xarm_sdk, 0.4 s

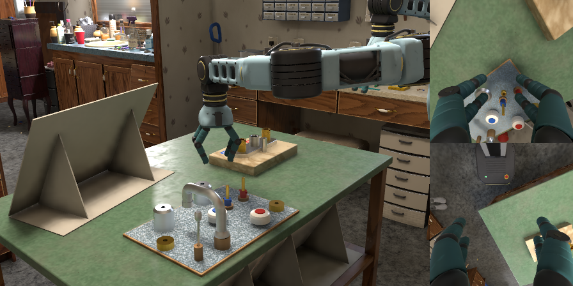R 343 61 1085, 0 0 -100, 0 100 0, 112, tips 19 -66 131, 19 66 131, -19 66 131, -19 -66 131. L 390 540 948, 0 0 -100, -26 -96 0, 47, tips 19 31 131, 19 -32 131, -19 -31 131, -19 32 131. Base. Camera -618 1008 1356, 86 -40 -32, -43 -90 -3
right.set_servo_cartesian([342.8, 60.7, 1084.9, -179.9, -0.1, -180.0])
right.set_gripper_position(850)
right.move_thumb(18.6, -65.8, 131.2)
right.move_index(18.6, 65.7, 131.2)
right.move_middle(-18.6, 65.7, 131.2)
right.move_ring(-18.6, -65.7, 131.2)
left.set_servo_cartesian([390.5, 539.8, 947.7, -180.0, 0.1, -15.4])
left.set_gripper_position(355)
left.move_thumb(18.6, 31.3, 131.2)
left.move_index(18.6, -31.5, 130.9)
left.move_middle(-18.6, -31.4, 131.1)
left.move_ring(-18.6, 31.7, 131.1)
base.move(0.0, 0.0, 0.0)

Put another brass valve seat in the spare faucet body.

right.set_servo_cartesian([342.7, 60.9, 1084.9, -179.9, -0.2, -180.0])
left.set_servo_cartesian([350.9, 598.6, 924.6, -179.9, 0.3, -30.0])
left.set_gripper_position(359)
left.move_thumb(18.6, 31.9, 131.1)
left.move_index(18.6, -31.6, 130.9)
left.move_middle(-18.6, -31.9, 131.0)
left.move_ring(-18.6, 31.8, 131.1)
base.move(-0.2, 0.1, 0.0)
